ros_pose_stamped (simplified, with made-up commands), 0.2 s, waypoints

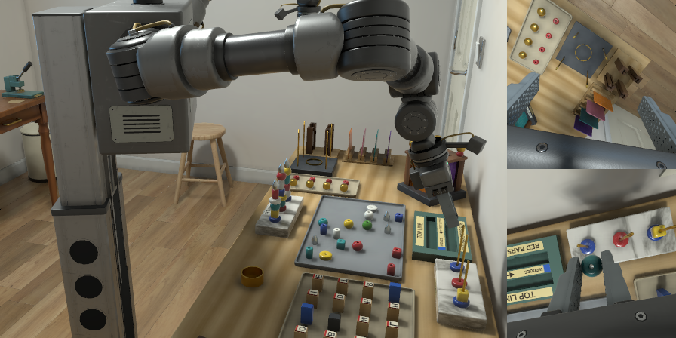R 630 -274 144, 38 -14 -91, -33 -94 0, 23. L 447 380 334, 0 0 -100, 0 100 0, 110. Camera 199 -1146 592, 6 93 -36, 100 -6 0
right_pose: {position: {x: 0.6297, y: -0.2736, z: 0.1435}, orientation: {x: 0.964, y: -0.166, z: 0.204, w: 0.036}}
right_gripper: {position: 0.0227}
left_pose: {position: {x: 0.4470, y: 0.3802, z: 0.3336}, orientation: {x: 0.001, y: 1.000, z: 0.000, w: 0.000}}
left_gripper: {position: 0.1100}

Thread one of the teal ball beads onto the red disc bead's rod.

right_pose: {position: {x: 0.6482, y: -0.3168, z: 0.1583}, orientation: {x: 0.964, y: -0.166, z: 0.205, w: 0.036}}
right_gripper: {position: 0.0179}
left_pose: {position: {x: 0.4472, y: 0.3799, z: 0.3335}, orientation: {x: 0.001, y: 1.000, z: 0.000, w: 0.000}}
